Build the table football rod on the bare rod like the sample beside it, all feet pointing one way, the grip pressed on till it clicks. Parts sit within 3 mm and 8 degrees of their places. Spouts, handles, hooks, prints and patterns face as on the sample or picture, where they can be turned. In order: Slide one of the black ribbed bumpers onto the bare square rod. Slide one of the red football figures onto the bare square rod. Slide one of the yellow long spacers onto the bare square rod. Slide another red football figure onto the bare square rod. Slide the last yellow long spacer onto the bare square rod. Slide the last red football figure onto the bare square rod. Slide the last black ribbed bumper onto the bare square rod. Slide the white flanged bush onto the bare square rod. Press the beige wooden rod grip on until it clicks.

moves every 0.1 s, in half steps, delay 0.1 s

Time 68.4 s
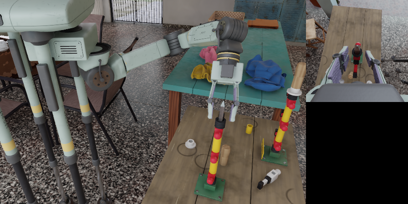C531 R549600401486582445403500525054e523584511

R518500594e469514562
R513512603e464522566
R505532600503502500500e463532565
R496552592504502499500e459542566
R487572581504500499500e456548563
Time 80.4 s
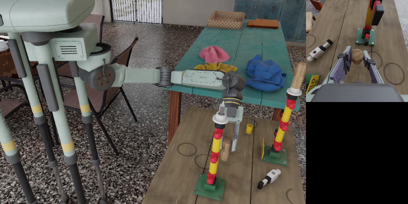C531 R565648422482571432403500526030e513629523

R499408498500500500500
R499408498
R500408497
R500404497e516444492
R497404497e515442490
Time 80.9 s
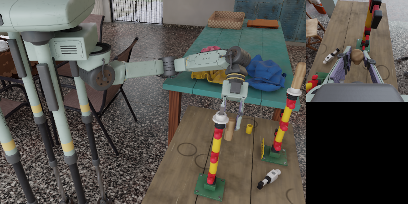C531 R565622421482571432403500526030e517614522

R497404497e514440488
R498400494e513438487
R497398490e515440477
R493398485e512438477
R485396479e511434473
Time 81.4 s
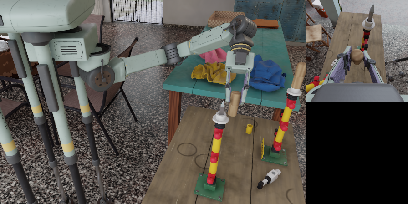C531 R564595419482571432403500526030e521597517

R478398471e508434470
R472404463e507438465
R466410456e505440465
R457430442e505452465
R454452429e508462460
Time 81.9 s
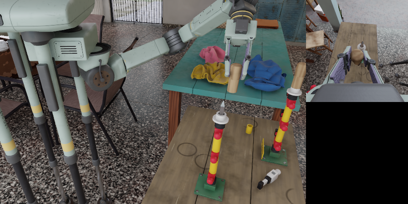C531 R555570408482571432403500526030e523580508

R457474427e508472462
R463490434
R476502455
R489512478
R498510494
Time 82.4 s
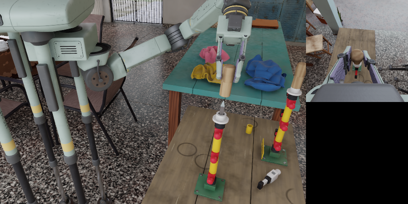C531 R547568394482571432403500526030e525576501

hold
R500500500
hold
R500502500
R500510503
R500522503
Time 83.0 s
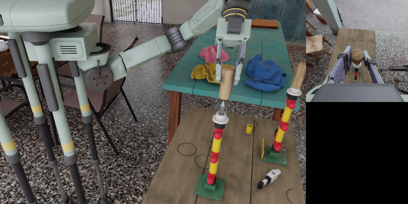C531 R547569393482571432403500526030e525578501

R501532502
R501538502e498518517
R500542500
R500540500
R500536500
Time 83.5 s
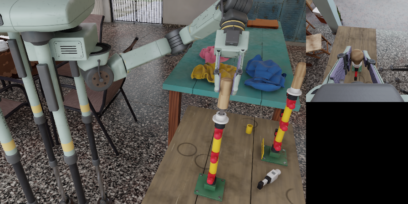C531 R547578394482571432403500526030e525583505

R499530498
R499524496
R499530493503500500500
R499536493
R499540493
